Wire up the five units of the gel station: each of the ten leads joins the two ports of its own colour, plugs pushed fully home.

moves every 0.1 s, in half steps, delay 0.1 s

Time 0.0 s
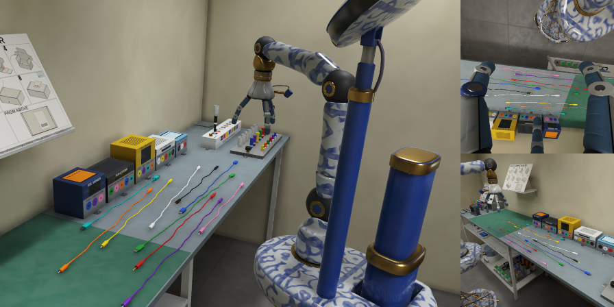C519 R531598616500600500433500426142t500418647i571541647m429541647e578551552

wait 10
R500496500t500506500i495497500m505497500
R500492500t500512500i490494500m510494500
Rt500511500i490494500m510494500
Rt500509499i491495499m509495499
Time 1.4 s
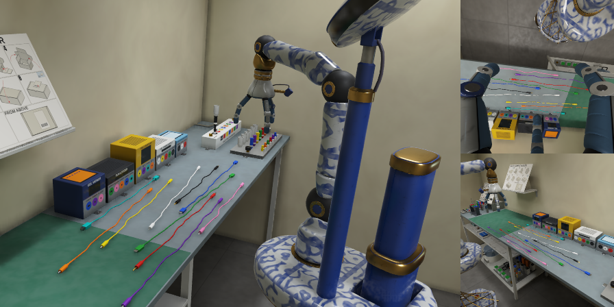C519 R531597616500600500433500426134t500425647i565538647m435538647e578551552

Rt500506500i491495500m509495500
Rt500505500i490495500m510495500
Rt500506500i490494500m510494500
Rt500507500i490494500m510494500
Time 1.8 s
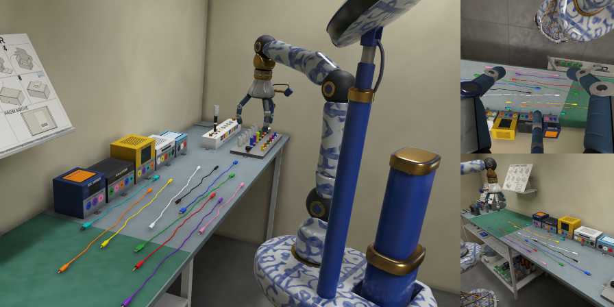C519 R531597616500600500433500426109t500435647i553531647m447531647e578551552

Rt500508500i490494500m510494500
Rt500508500i490494498m510494498
Rt500508500i490494494m510494494
Rt500508500i490494490m510494490 B501499501
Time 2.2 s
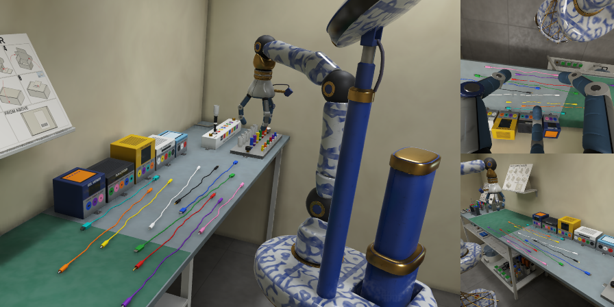C519 R531597616500600500433500426080t500446647i539523646m461523646e578551552

Rt500508500i489494488m511494488 B504493504
Rt500511495i490494492m510494492 B509485509
Rt500512491i490495496m510494496 B514477514
Rt500512488i491495498m508495498 B519470519
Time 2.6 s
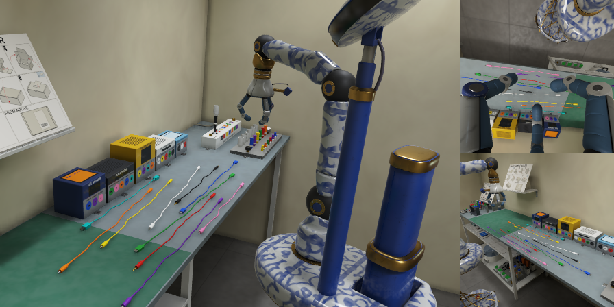C519 R531597620500600500434500425051t500458644i526515634m474515634e579551556

Rt500512490i495497499m505497499 B523464523
Rt500509495i496497500m504498500 B526458526
Rt500507498 B530453529
Rt500505500m502499500 B533449532
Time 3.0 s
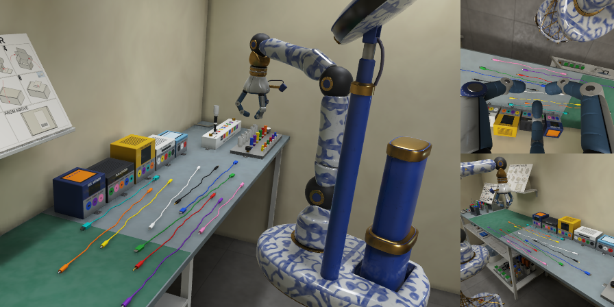C519 R528597635500600500440500420031t500472633i519511633m481511633e581551573

Rt500505500 B535446534
Rt500506500 B536444535
Rt500504498i496498497m504498497 B536444536
Rt500501500i499500500m501500500 B536444536
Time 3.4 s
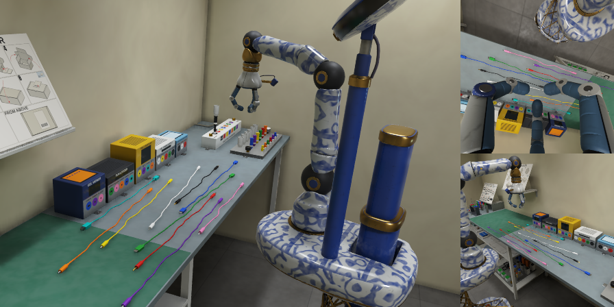C519 R523597654500600500447500415026t500478633i518510633m482510633e581551600

Rt500501500 B535445534
Ri502501501 B534447532
B531452530
Rm499500500 B528457528
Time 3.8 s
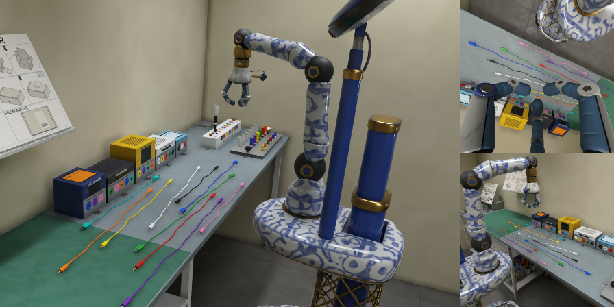C519 R514597677500600500458500409023t500480632i517510633m484510632e578551627

B524462524
B520468520
B516475516
B511482511
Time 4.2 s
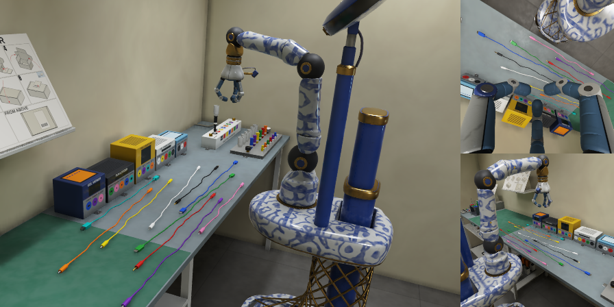C519 R507597690500600500464500407023t500480632i517510633m483510633e574551646

B506490506
hold
hold
hold
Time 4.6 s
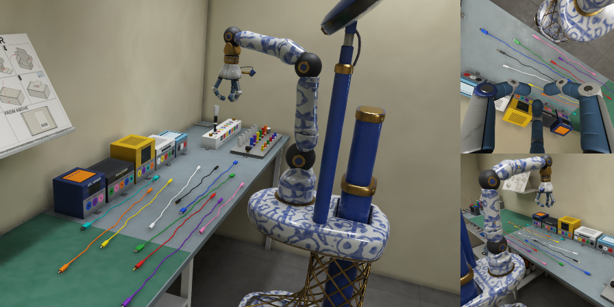C519 R505597693500600500466500406024t500480632i517510633m483510633e573551652

hold
hold
hold
R500502500
R500512500e500512500
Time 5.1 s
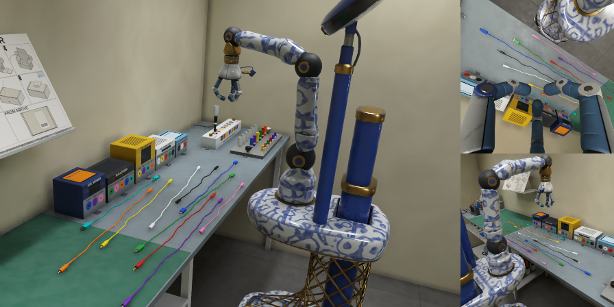C519 R505597693500600500466500406024t500480632i517510633m483510633e573551651

R500524500e500526500
R500536500e500536500
R500546500e502540500
R500550500e502542500
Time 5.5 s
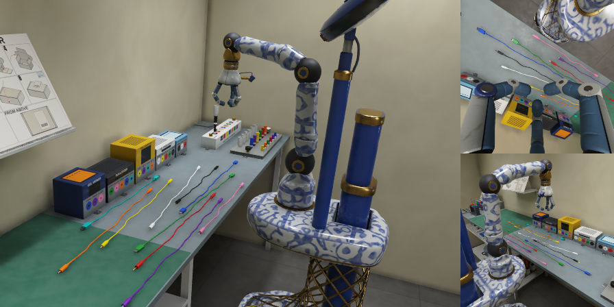C519 R505604693500600500466500406024t500480632i517510633m483510633e573556651

R500544500e500542500
R500540500e500540500
R500540500e500540500
R500540500e500540500
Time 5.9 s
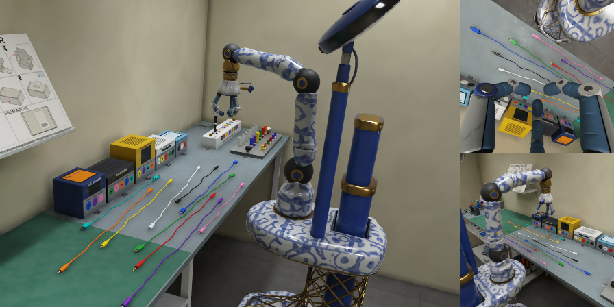C519 R505614693500600500466500406024t500480632i517510633m483510633e573566651

R500538500e500540500
R500538500e500540500
R500538500e500540500
R500538500e500540500
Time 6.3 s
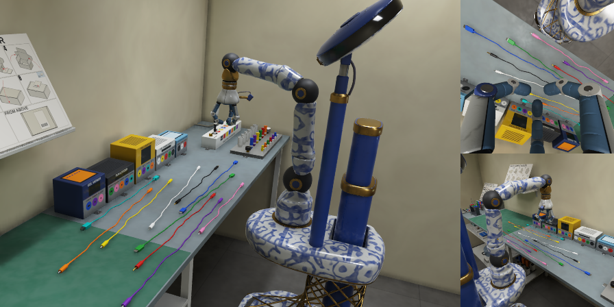C519 R505623693500600500466500406024t500480632i517510633m483510633e573575651

R500536500e500540500
R500528500e498540500
R500516500e498528500
hold
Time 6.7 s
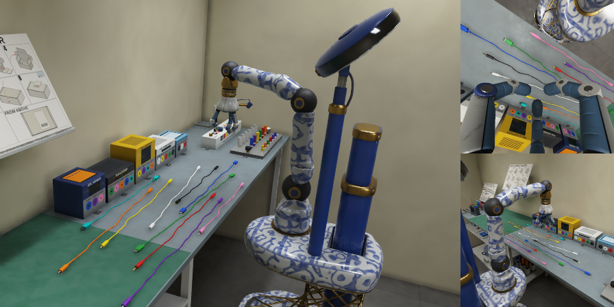C519 R505630693500600500466500406024t500480632i517510633m483510633e573583651

hold
hold
hold
hold
R500506502500510500500
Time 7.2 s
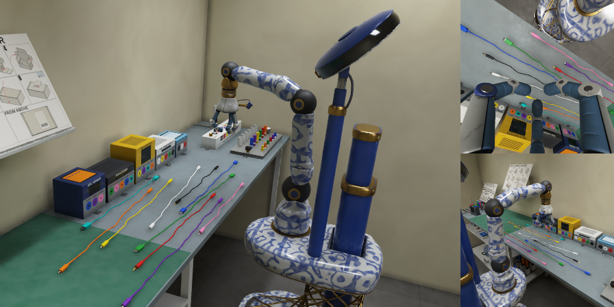C519 R505630693500600500466500406024t500480632i517510633m483510633e573585651

R500514504502520500500
R500520504504530498500
R500524504504538498500
R497532508506548501500
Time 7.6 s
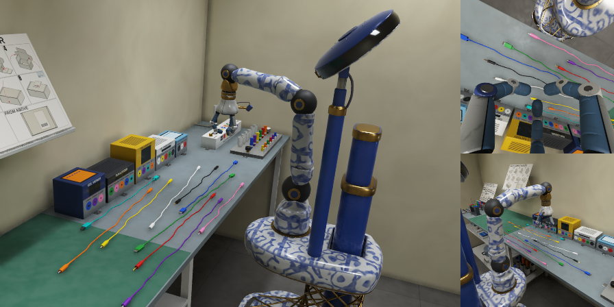C519 R505632693501600501456501410024t500480632i517510633m483510633e573585651

R497536508506556501500
R499538508506558501500
R497538508508558501500
R497536508508558503500
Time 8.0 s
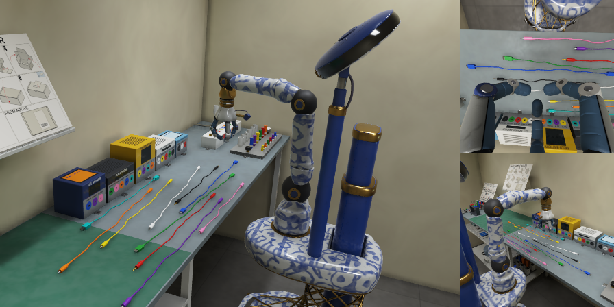C519 R505641695502600505422505438024t500480632i517510633m483510633e573585651

R497536508508556503500
R499538508508556503500
R497538508507558505500
R497538510507558505500
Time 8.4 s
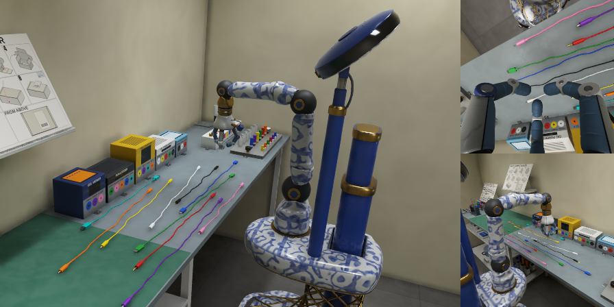C519 R504649697504599510403506478024t500480632i517510633m483510633e573585651

R497538510509558505500
R499538508509558507500
R499536508509556507500
R497536510509556507500
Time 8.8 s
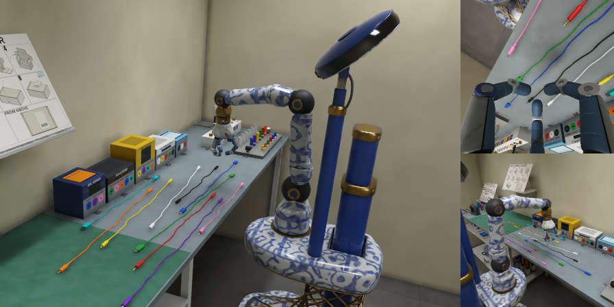C519 R504658699506599515403502523024t500480632i517510633m483510633e571585651

R497536510509558509500
R497532510509558509500
R496528514511556509500
R496526518511556511500
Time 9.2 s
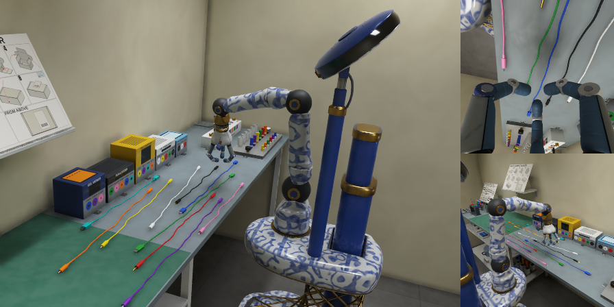C519 R503665701507598518419495558024t500480632i517510633m483510633e568585652

R495522522511556511500
R493516525511556511500
R491512527510556513500
R492508529510556513500
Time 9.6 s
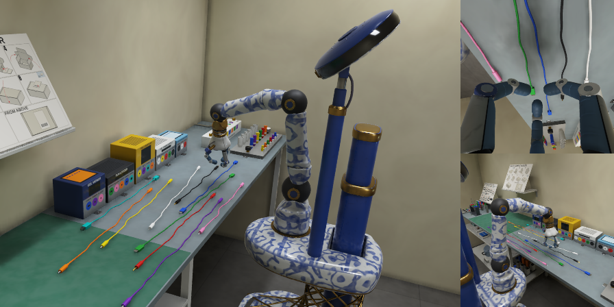C519 R502671706509597524456482588024t500480632i517510633m483510633e564586654

R492504533510556513500
R492502535512556514500
R492500537512554516500
R492500537512554516500
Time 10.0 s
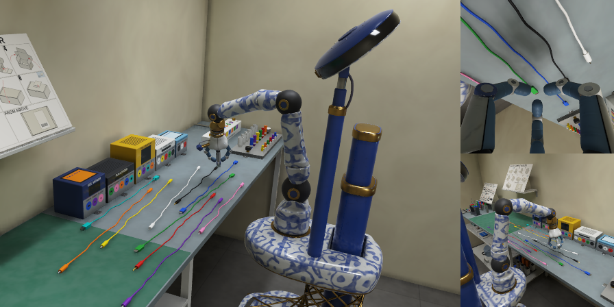C519 R500672713510596527494473596024t500480632i517510633m483510633e560587656

R490500537512554516500
R490502535512554516500
R492502537514554518500
R492504537514554518500
